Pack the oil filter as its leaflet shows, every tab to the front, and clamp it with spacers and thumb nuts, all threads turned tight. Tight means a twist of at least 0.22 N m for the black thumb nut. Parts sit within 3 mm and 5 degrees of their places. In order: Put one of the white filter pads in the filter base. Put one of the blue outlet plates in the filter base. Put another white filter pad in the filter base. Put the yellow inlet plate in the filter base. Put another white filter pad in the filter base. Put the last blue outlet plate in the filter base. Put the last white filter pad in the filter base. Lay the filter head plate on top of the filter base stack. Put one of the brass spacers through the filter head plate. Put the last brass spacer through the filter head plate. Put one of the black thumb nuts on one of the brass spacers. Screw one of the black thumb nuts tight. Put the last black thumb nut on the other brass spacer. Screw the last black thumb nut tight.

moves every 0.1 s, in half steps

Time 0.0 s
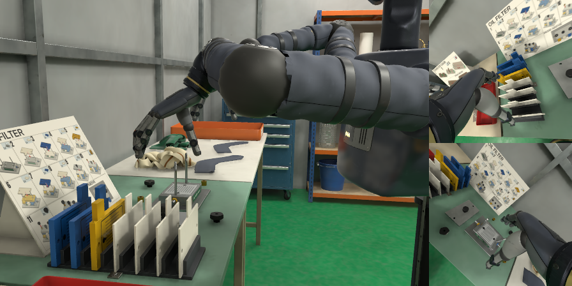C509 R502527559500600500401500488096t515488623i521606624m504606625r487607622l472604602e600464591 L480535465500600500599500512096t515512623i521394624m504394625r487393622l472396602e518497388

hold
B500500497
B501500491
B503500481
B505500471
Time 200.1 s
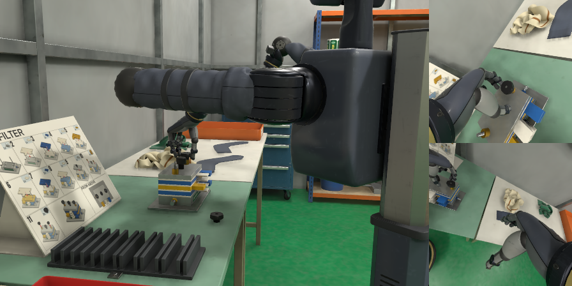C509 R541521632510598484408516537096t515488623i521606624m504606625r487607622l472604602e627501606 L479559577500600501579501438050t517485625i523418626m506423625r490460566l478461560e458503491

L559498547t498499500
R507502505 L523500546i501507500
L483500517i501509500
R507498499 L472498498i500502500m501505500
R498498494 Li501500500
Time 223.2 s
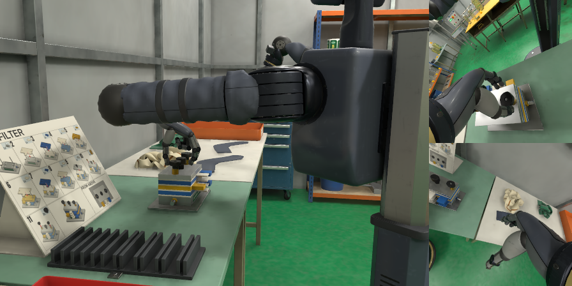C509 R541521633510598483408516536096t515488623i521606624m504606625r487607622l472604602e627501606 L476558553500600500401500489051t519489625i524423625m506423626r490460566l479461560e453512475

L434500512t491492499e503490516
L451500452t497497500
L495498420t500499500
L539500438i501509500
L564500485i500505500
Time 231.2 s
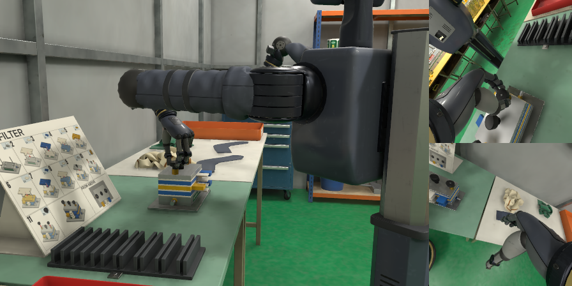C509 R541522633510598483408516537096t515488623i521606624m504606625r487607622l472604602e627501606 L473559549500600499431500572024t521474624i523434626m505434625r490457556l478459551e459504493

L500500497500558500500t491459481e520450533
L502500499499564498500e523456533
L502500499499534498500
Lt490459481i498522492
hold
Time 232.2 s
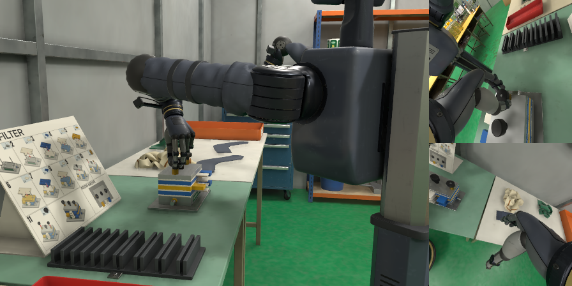C509 R541521633510598483408516537096t515488623i521606624m504606625r487607622l472604602e627501606 L473559549500600499458501591029t521477625i523433626m505433625r490457556l478459551e462496499

Lt499502500i500496500m500496500
Lt498507499i500493500m500492500r500501502l500501501
Lt495507499m501493500r500504503l501503503
Lt495503499m501497500r500501505l500502505
Li501499500r500501503l500501503
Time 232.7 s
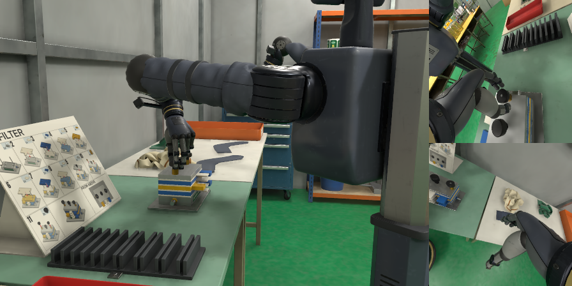C509 R541521633510598483408516537096t515488623i521606624m504606625r487607622l472604602e627501606 L473559549500600499458501591043t517483624i523425626m506425625r490459560l478461555e462496498

Lt498498500m501500500r500499505l500500502
Ll500499503
hold
Lr500500502
Ll501500501
hold
Lr500501501l501500501
Ll500501501
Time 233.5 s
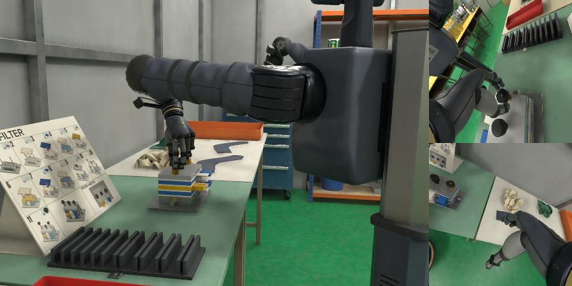C509 R541521633510598483408516537096t515488623i521606624m504606625r487607622l472604602e627501606 L473559549500600499458501591041t515481624i524425626m506425625r490460566l479461559e462496499

hold
hold
L500480500t500508500i500491499m500491500
L500456500t500516500i500484499m500484500
L500434497e505454493
L498420491i500492500e508436491
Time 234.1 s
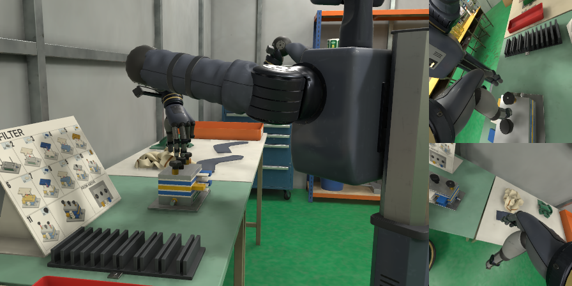C509 R541521633510598483408516537096t515488623i521606624m504606625r487607622l472604602e627501606 L473548549500600499458501591070t515496624i524411625m507410625r490460566l478461559e463491498

L493418474e499440472
L489426457e491448455
L487440448e491450450
L487452448e494454450
L490466461e497466460
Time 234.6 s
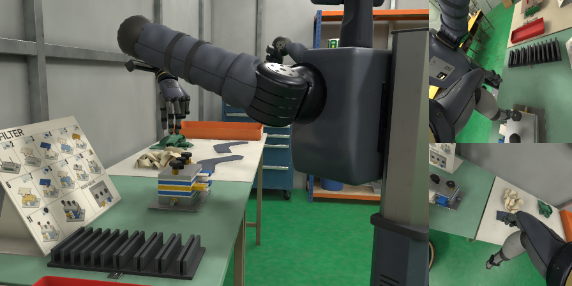C509 R541521633510598483408516537096t515488623i521606624m504606625r487607622l472604602e627501606 L470531537500600500458500591073t515497624i524410625m507409625r490460566l478461559e461476486

L495478475e500476476
L498490489
hold
hold
hold
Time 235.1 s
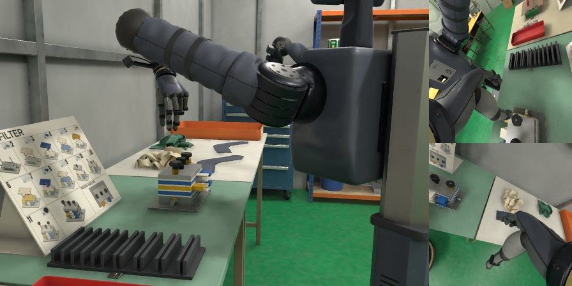C509 R541521633510598483408516537096t515488623i521606624m504606625r487607622l472604602e627501606 L470529534500600499458501591073t515497624i524410625m507409625r490460566l478461559e461472483

hold
hold
hold
hold
hold
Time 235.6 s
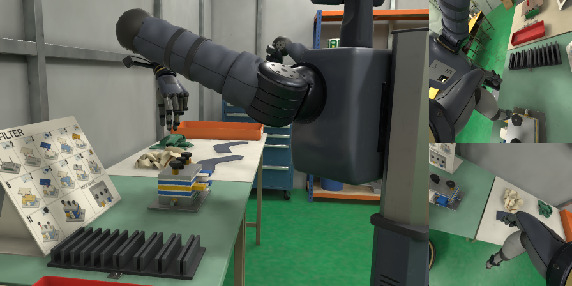C509 R541521633510598483408516537096t515488623i521606624m504606625r487607622l472604602e627501606 L470529534500600499458501591073t515497624i524410625m507409625r490460566l478461559e461473483

done
